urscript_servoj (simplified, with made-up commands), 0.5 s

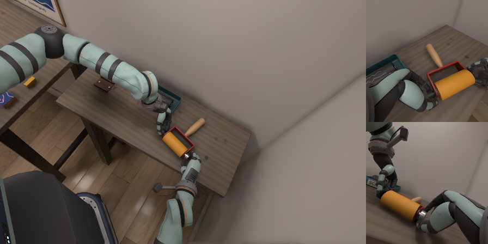R joints 39 24 -33 93 46 -33 33, 581 9 844, 25 62 -74, 80 29 52, 12, tips 13 22 105, 13 56 106, 5 36 62. L joints 66 57 -60 97 94 -71 110, 545 129 845, -25 -63 -74, -80 -29 52, 12, tips 13 -22 104, 13 -58 105, 5 -36 62. Torso joints 203. Base. Camera 348 -158 1616, 32 34 -89, 89 -44 15
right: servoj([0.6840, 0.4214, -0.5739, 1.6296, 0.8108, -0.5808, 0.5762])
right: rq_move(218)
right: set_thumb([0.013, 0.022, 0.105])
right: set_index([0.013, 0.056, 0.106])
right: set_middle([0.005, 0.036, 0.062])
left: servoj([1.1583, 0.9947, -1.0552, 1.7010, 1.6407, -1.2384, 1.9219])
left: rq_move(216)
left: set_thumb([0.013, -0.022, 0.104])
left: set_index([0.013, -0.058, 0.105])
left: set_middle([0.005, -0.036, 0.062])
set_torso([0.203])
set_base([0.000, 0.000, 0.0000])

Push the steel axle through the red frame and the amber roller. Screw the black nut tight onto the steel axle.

right: servoj([1.0425, 0.4272, -0.6419, 1.3729, 1.3731, -1.3179, 1.0034])
right: rq_move(255)
right: set_thumb([0.014, 0.035, 0.102])
right: set_index([0.015, 0.045, 0.103])
right: set_middle([0.005, 0.036, 0.057])
left: servoj([0.9791, 0.9885, -1.0789, 2.0656, 0.6537, -1.3329, 2.3437])
left: rq_move(255)
left: set_thumb([0.013, -0.033, 0.102])
left: set_index([0.014, -0.048, 0.103])
left: set_middle([0.005, -0.037, 0.057])
set_base([0.000, 0.000, 0.0001])
